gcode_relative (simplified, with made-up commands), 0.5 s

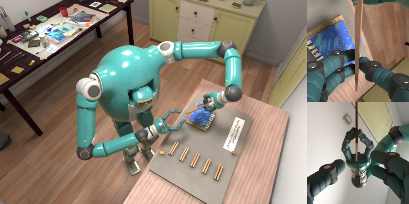R 337 104 198, 24 93 29, -86 6 51, 33, tips 0 -26 145, 12 25 147, -12 25 147. L 369 251 230, -52 3 -86, -85 6 52, 0, tips 0 7 145, 12 -7 146, -12 -7 147. Base. Camera 772 -390 1100, -52 37 -77, 58 81 0

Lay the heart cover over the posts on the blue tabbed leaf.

T1 G91 G1 X0.0 Y0.0 Z0.0 A0.0 B0.0 C0.0 S33.6
M100 (base) -10.3 7.2 1.5
